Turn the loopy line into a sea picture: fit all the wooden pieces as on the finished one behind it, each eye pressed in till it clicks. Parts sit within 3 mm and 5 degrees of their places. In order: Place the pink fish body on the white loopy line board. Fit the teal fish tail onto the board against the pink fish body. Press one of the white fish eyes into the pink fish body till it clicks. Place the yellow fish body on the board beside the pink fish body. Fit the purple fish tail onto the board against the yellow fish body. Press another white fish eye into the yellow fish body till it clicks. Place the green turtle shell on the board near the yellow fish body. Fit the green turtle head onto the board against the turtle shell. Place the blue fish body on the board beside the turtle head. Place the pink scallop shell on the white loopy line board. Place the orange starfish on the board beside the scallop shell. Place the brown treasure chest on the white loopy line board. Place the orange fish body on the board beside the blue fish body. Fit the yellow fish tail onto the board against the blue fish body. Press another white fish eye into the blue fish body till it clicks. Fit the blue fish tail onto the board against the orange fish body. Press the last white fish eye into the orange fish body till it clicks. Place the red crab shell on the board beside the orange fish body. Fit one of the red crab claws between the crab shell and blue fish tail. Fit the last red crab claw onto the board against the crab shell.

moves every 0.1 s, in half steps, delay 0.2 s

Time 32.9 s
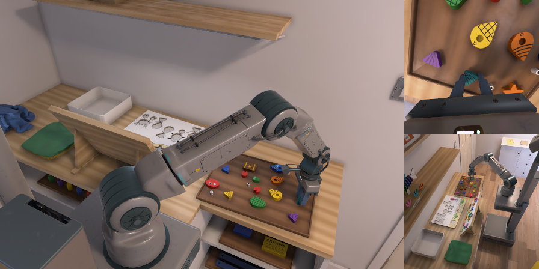C537 R600715431500600500497500600031e546597395

R477456515500518500500
R457462532500534500500
R439472546500548500500
R425486556500558500500
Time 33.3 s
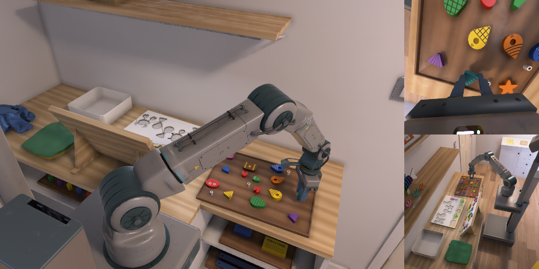C537 R597708433500600500507500600031e542590397

R419494558500564500500e442474564
R419498558500566500500
R420498560500564500500
R420500560500564500500
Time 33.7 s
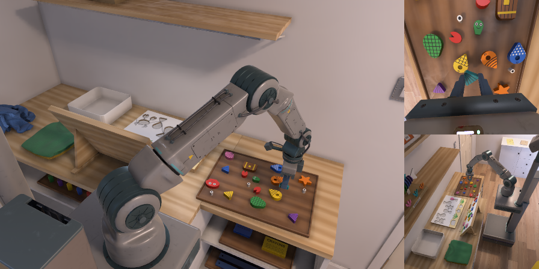C537 R581705445500600500548500588031e530584409

R420500560500566500500
R419500558500566500500
R419500558500564500500
R419500558500564500500
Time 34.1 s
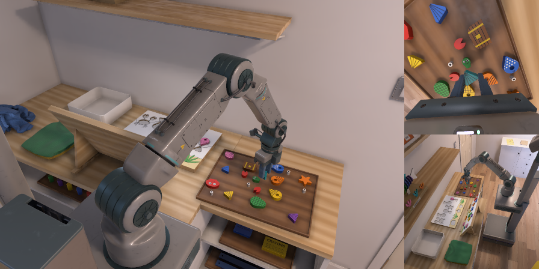C537 R564705458500600500583500556031e517582421

R420500560500564500500
R418500560502566499500e422506547
R418500560502566499500
R417498558500564500500
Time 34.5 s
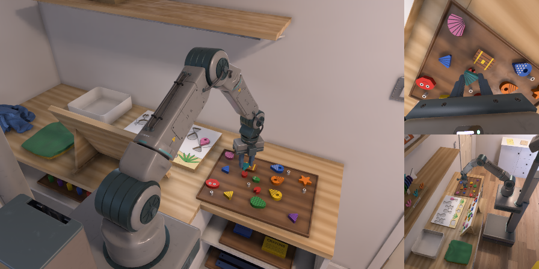C537 R547705470500600500599500511031e502582431

R419498558501564502500
R419500558502566501500
R419500558502566499500
R417500558500564500500
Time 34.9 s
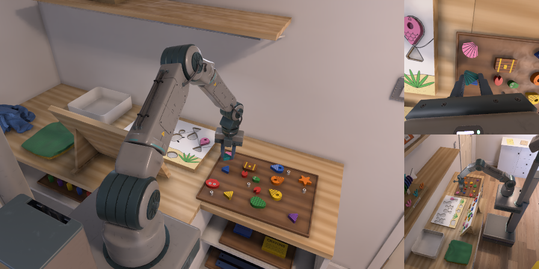C537 R530705482500600500593500464031e486584438

R421500557500562500500
R428502551500558500500e429528520
R438500544502550499500
R452502533502538501500
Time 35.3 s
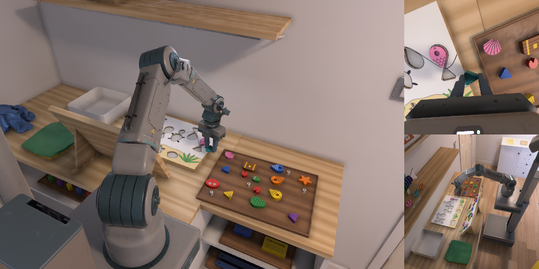C537 R512705496500600500563500423031e470590443

R469504522501526502500
R485504513500514500500
R494502506500506500500
hold
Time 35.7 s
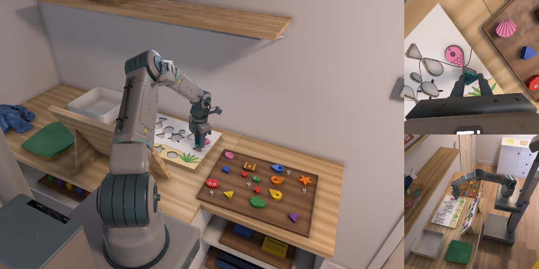C537 R504706501500600500546500411031e464593445

hold
hold
R500500500
hold
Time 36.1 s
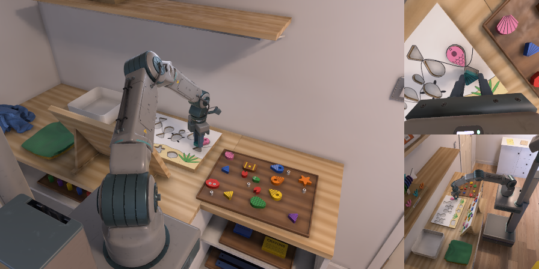C537 R504706501500600500545500411031e464593445

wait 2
R499512498500502500500
R499522498
R499524498500502500500
R500518500
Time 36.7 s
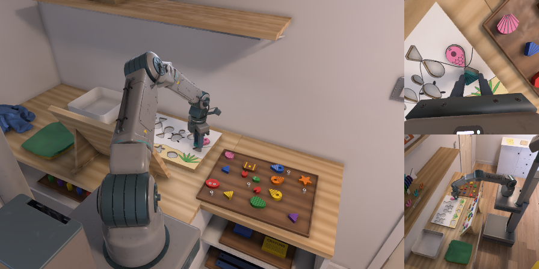C537 R504709501500600500544500410031e464595446

R500514500
R500512500
R498510501
R500508500
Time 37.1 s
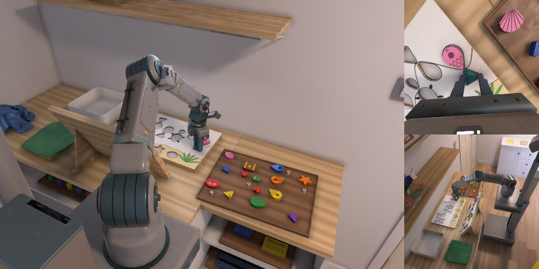C537 R504712501500600500544500410031e465597446

R500504500
hold
R500502500
hold
R500502500500500500510
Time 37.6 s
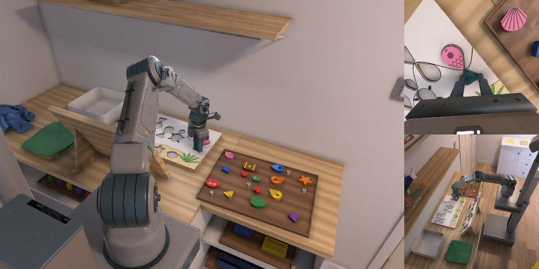C537 R504713501500600500544500410031e465598447

R500502500500500500509
hold
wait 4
R500494500
R502488499
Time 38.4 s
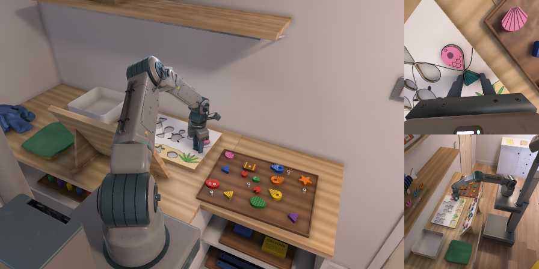C537 R504713501500600500544500410040e465598447

R511480495
R525474486
R555476469
R584482454500498500500
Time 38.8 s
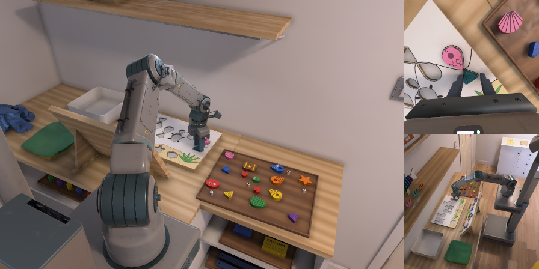C537 R507709499500600500544500410040e466595446

R607492440e559484488
R616498436500498500500
R618500433
R620500434499498498500
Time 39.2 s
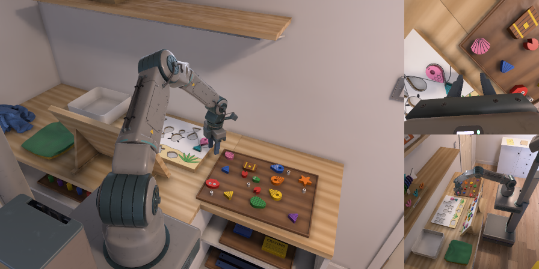C537 R526707488500600500545500411040e478591443

R620500432
R618500433500496500500
R618500433
R618500435e576520475
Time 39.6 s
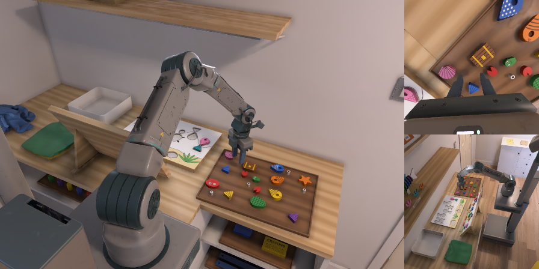C537 R554707473500600500547501412040e496591438

R616500436498498499500
R616500436
R618500433500498500500
R616500434
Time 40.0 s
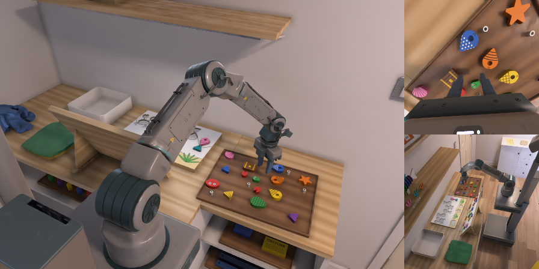C537 R579707459500600500548500412040e512595432

R607500440500498500500
R593502449
R573504457500498500500
R551504470
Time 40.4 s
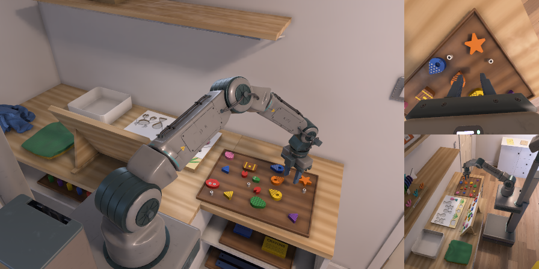C537 R599707447500600500549500413040e528603422

R531504484
R515504493
hold
hold
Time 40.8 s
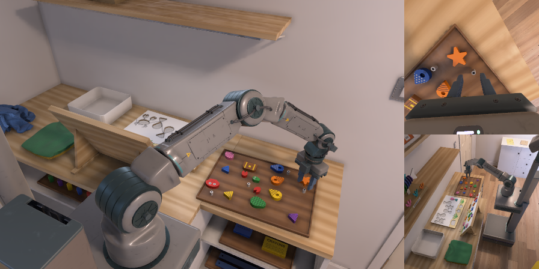C537 R607708443499600500549500413040e534608418

hold
hold
hold
R501510498499500498481
R501520496
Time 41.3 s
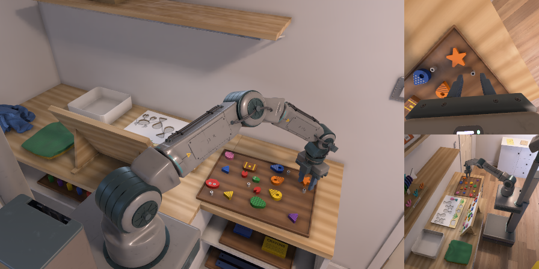C537 R607708443500600500549500413040e534608418

R500528494500500500500
R499528496
R499522498
R500514500
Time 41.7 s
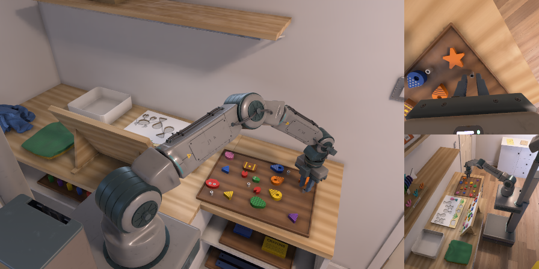C537 R607713442500600500549500413021e535611418

hold
R500502500
hold
hold
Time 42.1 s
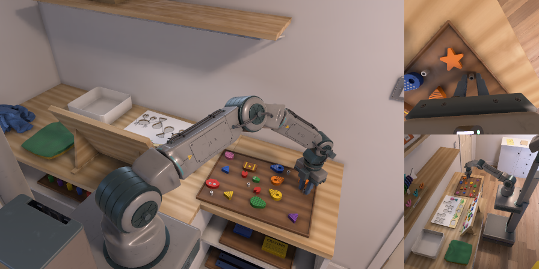C537 R607715442500600500549500413021e535612418

R500500500500500500479
hold
hold
hold
hold
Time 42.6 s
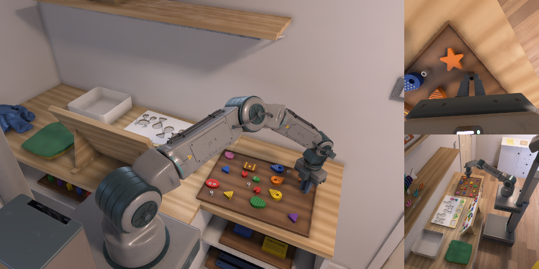C537 R607715442500600500549500413011e535612418

R500494500
R498486501
R493470504e488478508
R485460511500498500500e479468513
R460456533500494500500
R431466554500490500500
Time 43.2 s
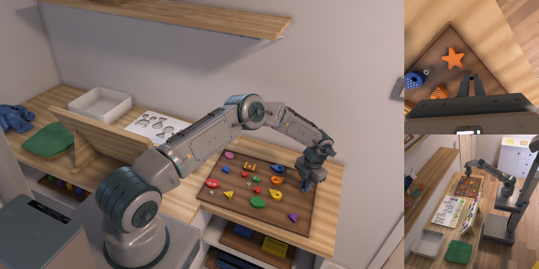C537 R606711443500600500549500413011e533607420

R407478574500488500500
R395490582498486501500
R391496583498484501500
R391498583500484500500e427482543
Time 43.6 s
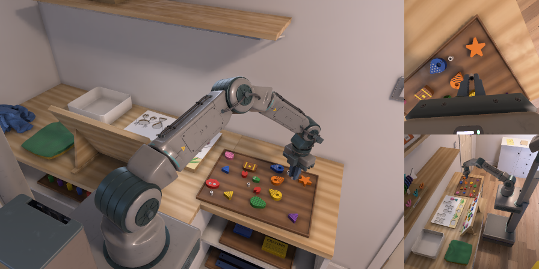C537 R588705457500600500557500418011e520598427

R391500583500486500500e426488539
R390500586501486502500e429494536
R392500585501484502500
R392500585500484500500
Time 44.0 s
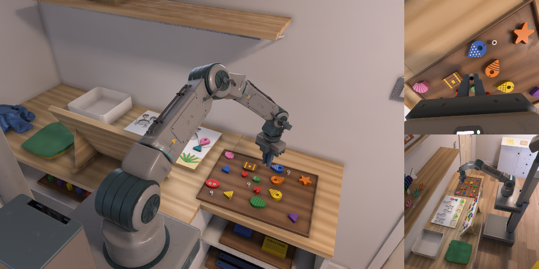C537 R567705473500600500565500424011e505595436

R390500586500484500500
R390500586500484500500
R391500583500486500500
R393500581500486500500
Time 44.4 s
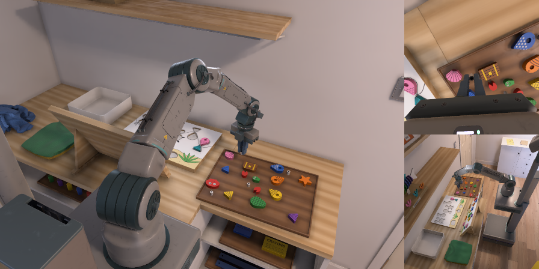C537 R542705494500600500574500433011e491596442

R398500577502486501500
R407500572502486501500e451530519
R428500557500488500500
R446502542500492500500
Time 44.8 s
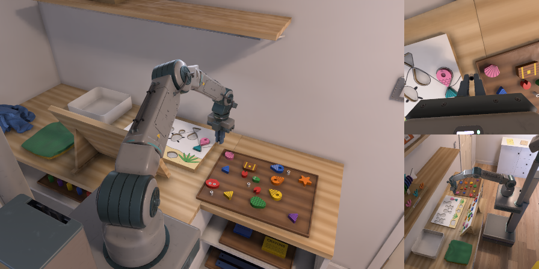C537 R523704508500600500580500440011e480601446

R470500524
R485500511
hold
R498500501500498500500
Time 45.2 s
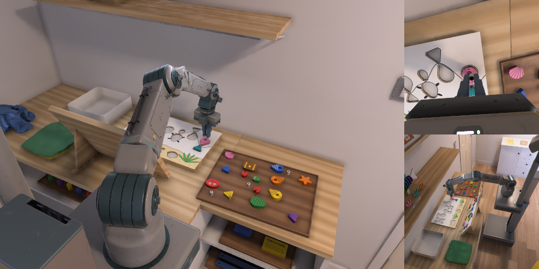C537 R513705516500600500583500444011e476605448

R500498500
hold
hold
hold
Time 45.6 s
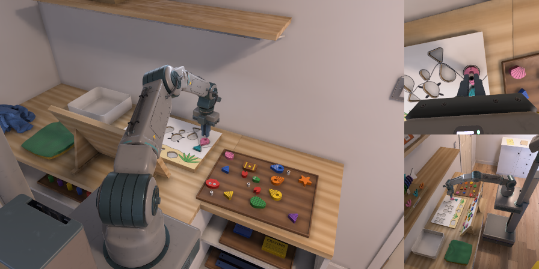C537 R512705516500600500583500444011e476605448

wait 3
R502508499
R502514499
R500516500
R500514500
R500512500
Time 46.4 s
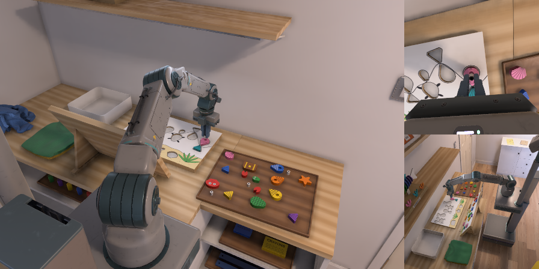C537 R513706516500600500583500444011e476606448

R500512500500498500500
R500510500500484500500
R499512498500470500500
R499514498498462501500
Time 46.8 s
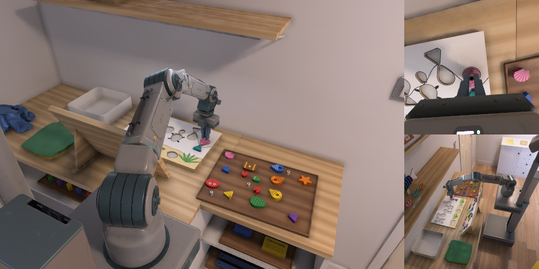C537 R513709517500600500584500446011e476608449

R499514498498466501500
R499514498498492501500
R499512498500520500500
R499514498500536500500
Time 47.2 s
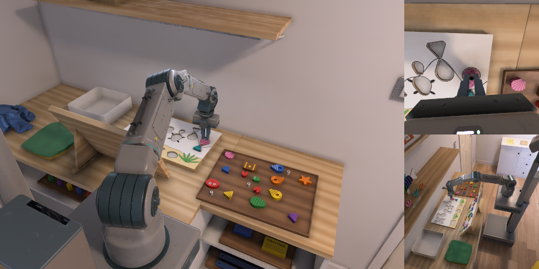C537 R513709517500600500594500466011e478608448

R499514498500540500500
R499514498498540501500
R499514498498538501500
R499514498500524500500
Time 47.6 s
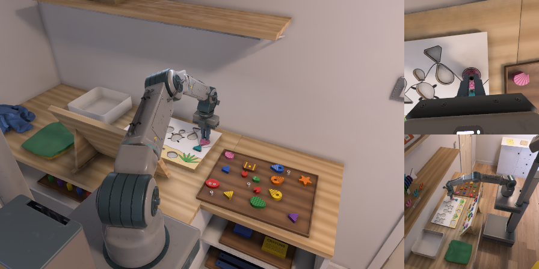C537 R513709517501600501583500444011e476608449

R499512498500510500500
hold
hold
R499502498
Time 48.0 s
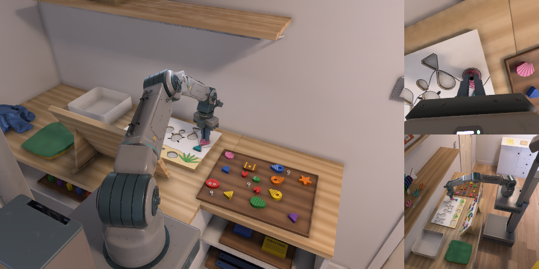C537 R513710517501600501574500433011e476609449

R499496498
hold
hold
R500500500
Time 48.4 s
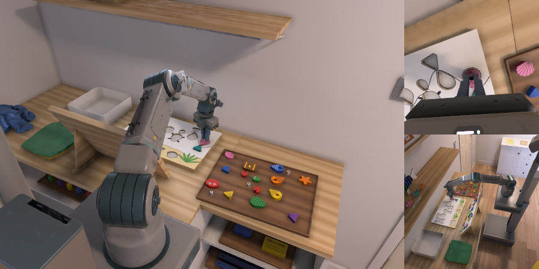C537 R512710516500600500574500433011e476608449

R500504500
hold
hold
hold
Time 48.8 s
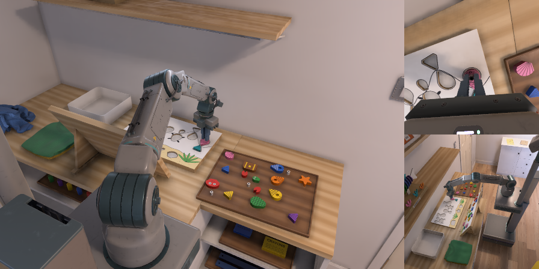C537 R513710516501600500574500433011e476609449

R500502500501500502540
hold
R502500499500500500500
hold
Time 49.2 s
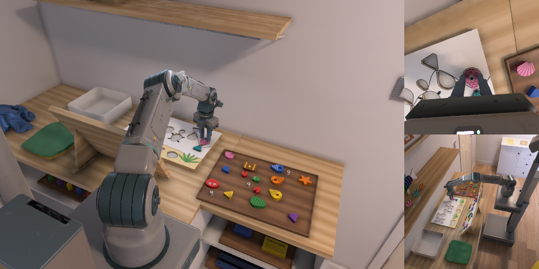C537 R512710517500600500574500433051e476609449

R500496500
R500494500
R505486494500498500500
R512476484500494500500
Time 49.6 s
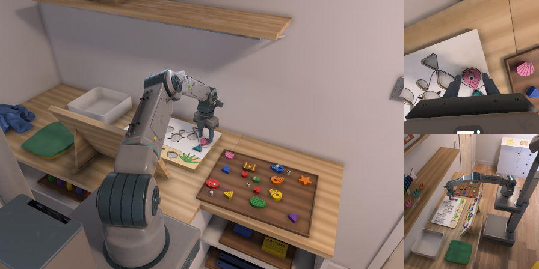C537 R513710517500600500574500433051e476608449

R533474463500484500500e507458489
R556480435500472500500
R575490415500464500500
R584496404498460501500
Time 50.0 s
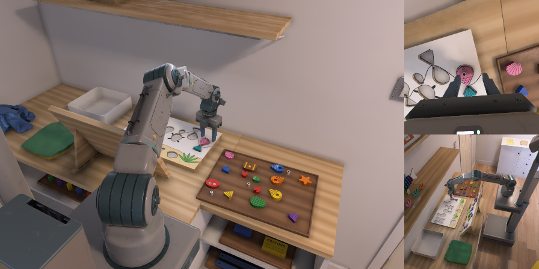C537 R519705509500600500581500442051e478600446

R587498401498458501500
R586500399500456500500
R586500397500456500500
R586500397498456499500e566468457
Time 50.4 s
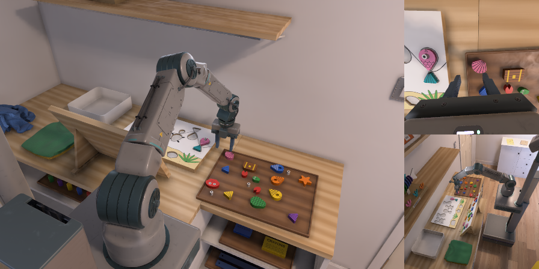C537 R536705488500600500595500469051e491589439

R586500399498456499500e568474454
R584500399498456501500e573480451
R586498399500456500500e574482446
R586500397500456500500
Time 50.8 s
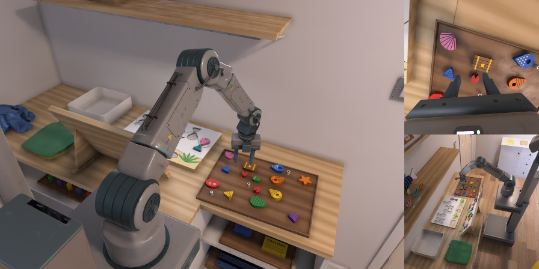C537 R554705466500600500600500501051e507583429

R579502403498458501500
R573508411498460501500
R562512427500468500500
R546516444500476500500
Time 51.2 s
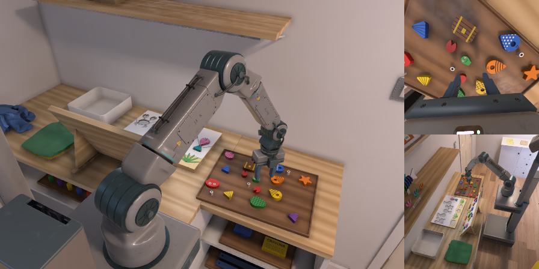C537 R571705446500600500595500532051e521581416

R531516464500484500500
R517510480
R506504494499498498500
hold
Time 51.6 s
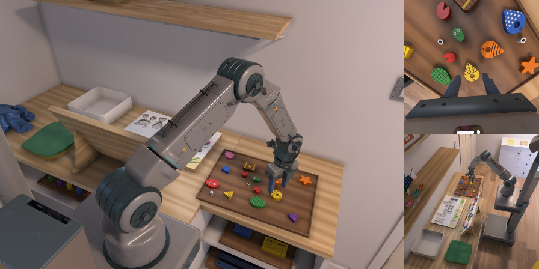C537 R578708437500600500590500544051e528583410

R498500501
hold
hold
R500500500
hold
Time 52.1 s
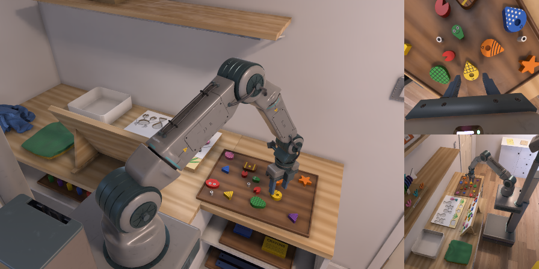C537 R578708437500600500590500544051e528583410

hold
R500510500500498500500
R499522498
R499528498
R500528500
R498522501
